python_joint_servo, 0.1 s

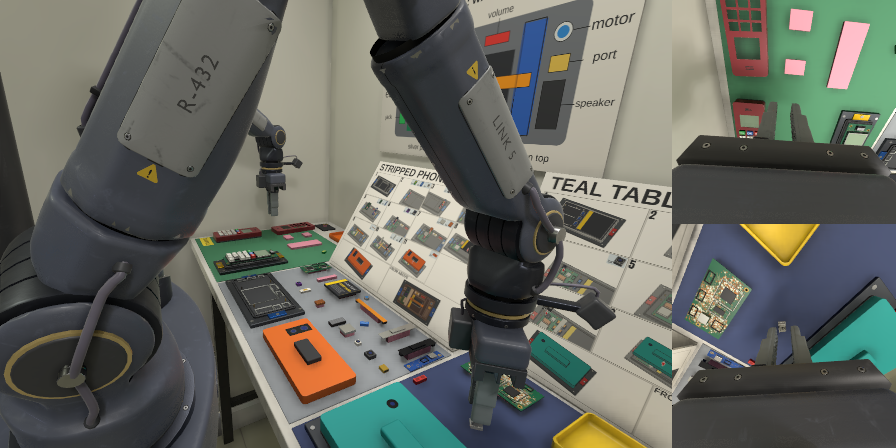R joints 2 28 -15 106 -18 43 44, 433 -314 37, 0 0 -100, -71 -71 0, 18. L joints 15 29 -20 82 -8 60 -29, 458 471 92, 0 0 -100, 0 -100 0, 18. Torso joints 458. Base. Camera 114 -512 348, 48 83 -28, 87 -50 3
right.servo_j([0.032, 0.481, -0.256, 1.851, -0.323, 0.756, 0.761])
right.gripper.move(0.018)
left.servo_j([0.257, 0.502, -0.357, 1.434, -0.142, 1.044, -0.501])
left.gripper.move(0.018)
torso.move(0.458)
base.move(0.000, 0.000, 0.000)

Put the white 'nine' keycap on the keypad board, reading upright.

right.servo_j([0.035, 0.493, -0.256, 1.850, -0.322, 0.744, 0.761])
base.move(0.000, 0.000, -0.001)
